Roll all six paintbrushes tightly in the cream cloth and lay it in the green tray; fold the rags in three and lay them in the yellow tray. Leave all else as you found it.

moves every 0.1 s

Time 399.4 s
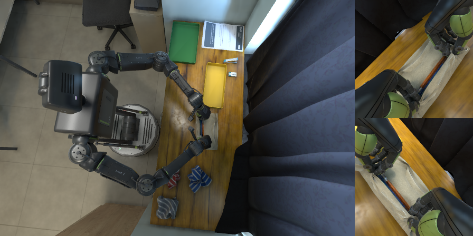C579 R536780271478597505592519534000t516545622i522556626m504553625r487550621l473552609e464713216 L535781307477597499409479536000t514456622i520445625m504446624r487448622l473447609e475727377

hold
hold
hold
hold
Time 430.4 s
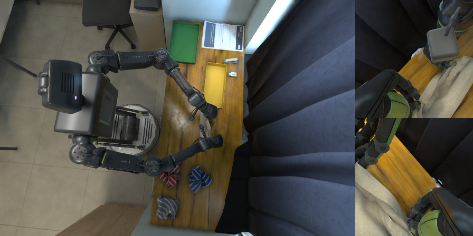C579 R559788272497600501597502525000t515542622i521556625m504555625r487552621l472554610e470720235 L548773305503600495407505538000t516458623i522444626m504447624r487451622l473450609e477723378

Rt502515494r500499500
hold
R498499500
Ri498489496m500497499
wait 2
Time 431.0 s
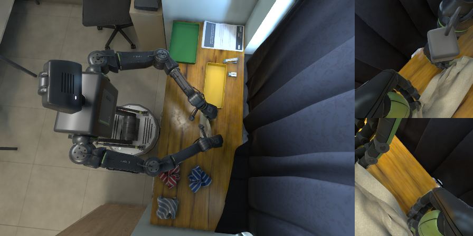C579 R559788272497600501597502525000t516543622i521556625m504553624r487551621l472553610e470720235 L548773305503600495407505538000t516458623i522444626m504447624r487451622l473450609e477723378

Rr500499500l500499500
Rt502515494
R498498499
R498496499
R498495499i500488496m500497499
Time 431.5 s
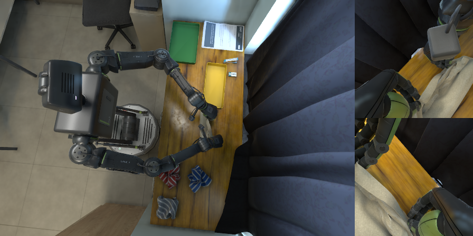C579 R559788272497600501597502525000t515544622i521557625m504553624r487550621l472552610e470720235 L548773305503600495407505538000t516458623i522444626m504447624r487451622l473450609e477723378

R498494499500500499500
R497492498
R497491498500500499500t502515493i498487495r500499500l500499500
R497492498500500499500m500497498
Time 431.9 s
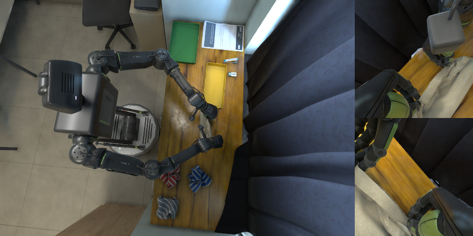C579 R559785271498600501597501525000t515544622i521556626m504553624r487550622l472552610e469718232 L548773305503600495407505538000t516458623i522444626m504447624r487451622l473450609e477723378

R497492498500500499500
R496492498501499499500m501497499
R496492498501499499500
R496492497
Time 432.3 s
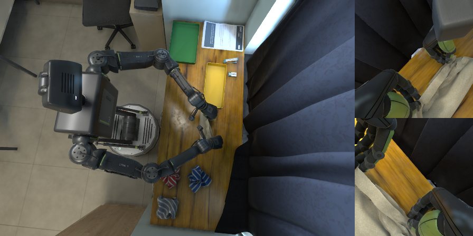C579 R558782270500600502596500526000t515544622i520556625m504553624r487549621l472551610e469717228 L548773305503600495407505538000t516458623i522444626m504447624r487451622l473450609e477723378

R495492498501500499500
R495493498m500496498
R496493497501499499500
R496493498
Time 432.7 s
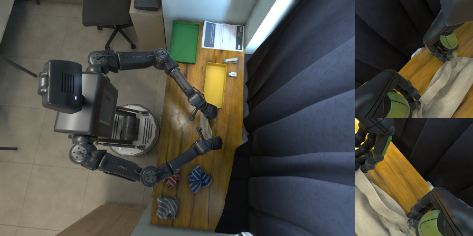C579 R556780269501600503596498527000t515544622i520556625m504553624r487549621l472551610e468715225 L548773305503600495407505538000t516458623i522444626m504447624r487451622l473450609e477723378

R496493498
R496493499500500499500
R496495499
R497496499
